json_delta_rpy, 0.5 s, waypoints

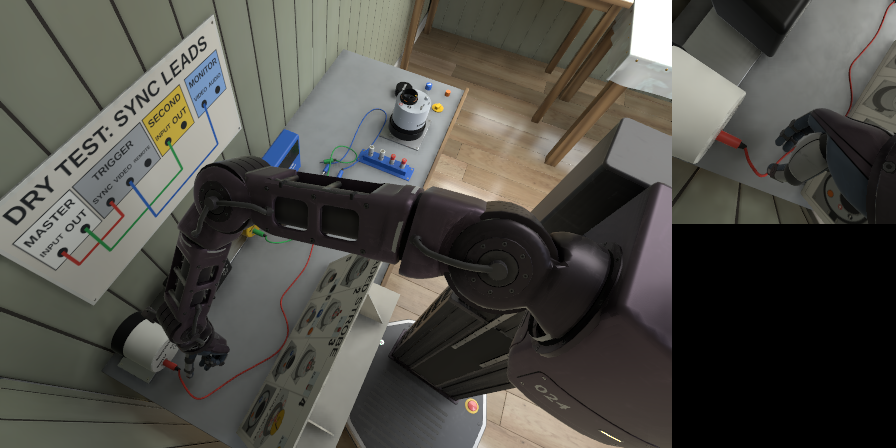R 341 -480 847, 69 10 -71, -72 7 -69, 24, tips 13 21 105, 20 58 106, 5 58 105, -8 34 55, -18 33 50. Base. Camera 290 -221 1644, -43 -25 -87, -57 82 5

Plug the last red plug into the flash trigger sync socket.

{"arm": {"position": {"x": -11.5, "y": 41.0, "z": 2.6}, "rotation": {"roll": -7.7, "pitch": -1.0, "yaw": 7.0}, "thumb": {"thumb_x": 0.0, "thumb_y": -0.2, "thumb_z": -0.2}, "index": {"index_x": 0.0, "index_y": -0.1, "index_z": 0.0}, "middle": {"middle_x": 0.0, "middle_y": -0.2, "middle_z": 0.0}, "ring": {"ring_x": -0.1, "ring_y": 0.8, "ring_z": 0.1}, "little": {"little_x": 0.1, "little_y": 0.0, "little_z": 0.1}}, "base": {"forward": 0.1, "left": -0.2, "turn_left": 0.0}}
